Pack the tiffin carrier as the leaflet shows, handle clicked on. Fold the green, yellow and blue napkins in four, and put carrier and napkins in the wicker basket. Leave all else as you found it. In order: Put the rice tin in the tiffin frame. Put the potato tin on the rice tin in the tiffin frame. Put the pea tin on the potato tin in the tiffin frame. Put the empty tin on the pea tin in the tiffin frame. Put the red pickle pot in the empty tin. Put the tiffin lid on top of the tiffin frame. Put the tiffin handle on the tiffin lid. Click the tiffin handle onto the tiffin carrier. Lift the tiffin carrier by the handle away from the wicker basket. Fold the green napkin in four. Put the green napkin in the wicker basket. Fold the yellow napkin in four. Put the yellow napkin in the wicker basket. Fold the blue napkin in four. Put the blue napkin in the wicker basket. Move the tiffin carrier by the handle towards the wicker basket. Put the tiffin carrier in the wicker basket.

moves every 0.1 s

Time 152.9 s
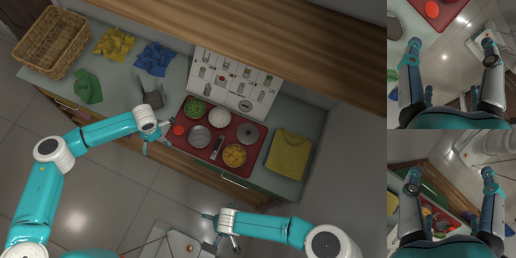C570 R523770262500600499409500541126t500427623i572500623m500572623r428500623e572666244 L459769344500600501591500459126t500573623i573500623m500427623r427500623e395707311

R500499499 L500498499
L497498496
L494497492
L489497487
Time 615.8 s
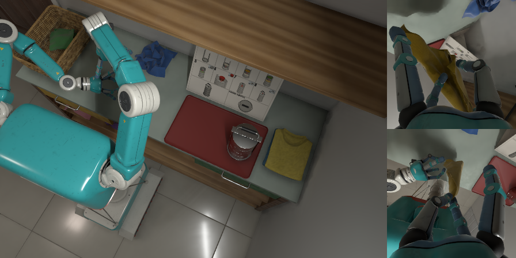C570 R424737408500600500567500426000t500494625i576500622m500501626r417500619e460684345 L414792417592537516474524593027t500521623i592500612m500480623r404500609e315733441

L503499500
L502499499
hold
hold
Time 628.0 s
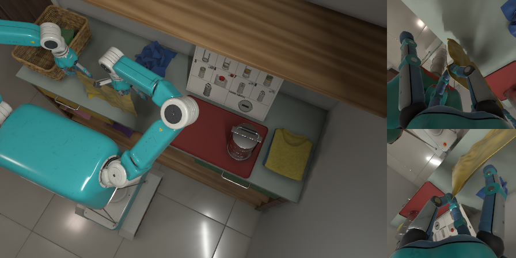C570 R433755389499600500542500591000t500494625i576500622m500501626r417500619e489701341 L378755414500600500542500591000t500506623i584500618m500493623r425500622e313678397

hold
hold
hold
hold
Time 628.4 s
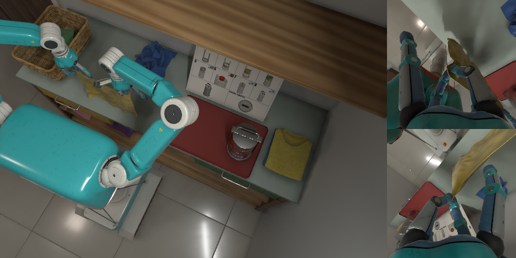C570 R433755389499600500542500591000t500494625i576500622m500501626r417500619e489701341 L378755414500600500542500591000t500506623i584500618m500493623r425500622e313678397

hold
hold
hold
hold
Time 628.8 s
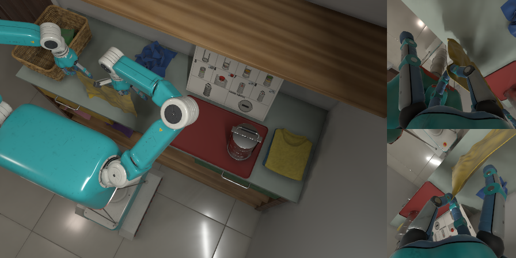C570 R433755389499600500542500591000t500494625i576500622m500501626r417500619e489701341 L378755414500600500542500591000t500506623i584500618m500493623r425500622e313678397

hold
hold
hold
hold
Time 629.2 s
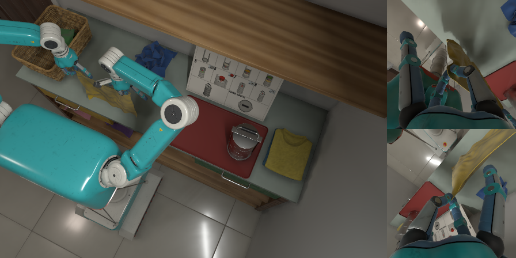C570 R433755389499600500542500591000t500494625i576500622m500501626r417500619e489701341 L378755414500600500542500591000t500506623i584500618m500493623r425500622e313678397

hold
R500502500 L500502500
R500506500 L499505501e500504509
R500510501 L499509502e499507515
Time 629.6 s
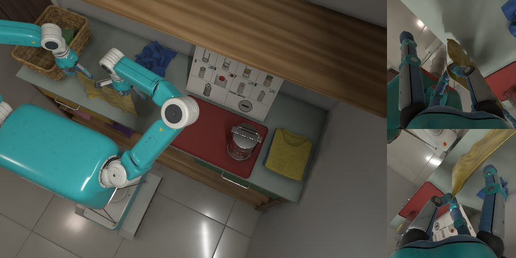C570 R433757389499600500542500591000t500494625i576500622m500501626r417500619e489701342 L379757414500600500542500591000t500506623i584500618m500493623r425500622e312678398

R501512503 L499512503e499510517
R503515506 L501515506e501512519
R504516508 L503516509e503513520
R505515511 L505516512e505514520
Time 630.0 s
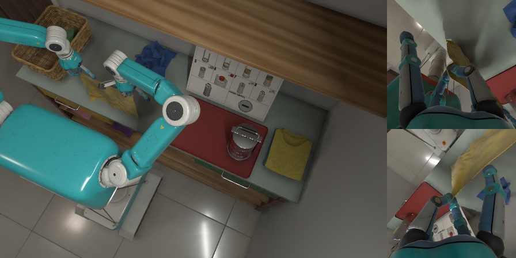C570 R435764392499600500542500591000t500494625i576500622m500501626r417500619e490704344 L379764418500600500542501591000t500505623i584500618m500493623r425500622e313683406

R506514514 L505515514e507512517
R507514515 L506514515
R507514514 L506513514
R507514514 L506514514
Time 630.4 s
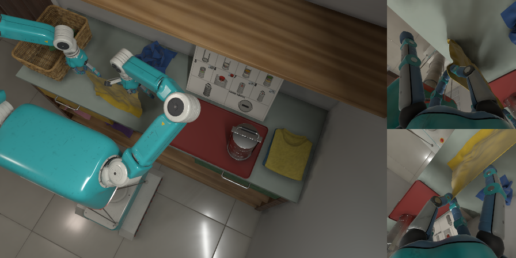C570 R438771399499600500542500591000t500494625i576500622m500501626r417500619e490708348 L382771424500600499542501591000t500505623i584500618m500493623r425500622e317687412

R506513514e498506508 L506514515
R506513515 L506514515
R507513514500499499500 L506513514
R507514514 L506513514
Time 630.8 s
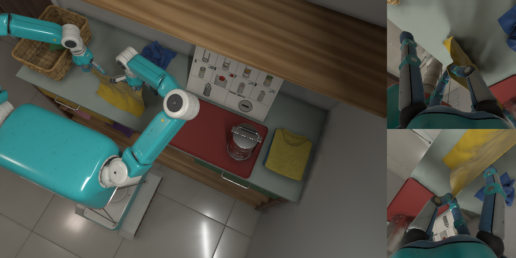C570 R441777405500600500541500591000t500494625i576500622m500501626r417500619e490711352 L385777431500600499542501591000t500505623i584500618m500493623r425500622e321692417

R507514515 L506513515
R506513515 L506514515
R506513514 L506514514
R507513514 L506513514
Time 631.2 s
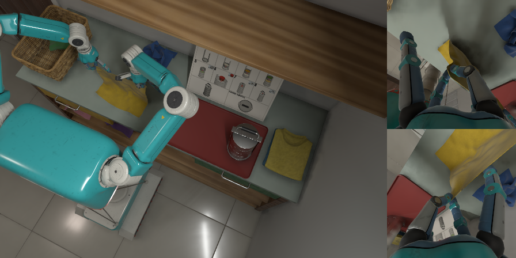C570 R444784412500600500541500591000t500494625i576500622m500501626r417500619e489716356 L388784438500600499542501591000t500505623i584500618m500493623r425500622e325697421

R507513514 L507513515
R507513515 L507513515
R506513515 L506513514
R506513515 L506513514
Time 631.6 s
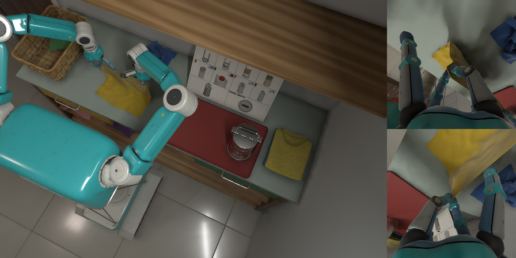C570 R447790419500600500542500591000t500494625i576500622m500501626r417500619e488721360 L391790444500600499542501591000t500505623i584500618m500493623r425500622e330702425

R507513514 L506513515
R507513514e495509509 L507513515
R506513515e493507509 L507513515
R506513515501500499500e494510509 L506513514
